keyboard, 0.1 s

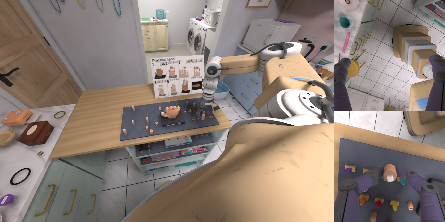R 226 538 437, 5 99 -12, -93 1 -36, 15, tips 0 -15 146, 0 16 146. L -416 200 -52, 0 100 0, 76 0 65, 126, tips 0 75 146, 0 -74 147. Base. Head -40 48. Camera 617, 0 74 67, 100 0 0

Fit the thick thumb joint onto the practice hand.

R> a19 r11 s3 q4 x14
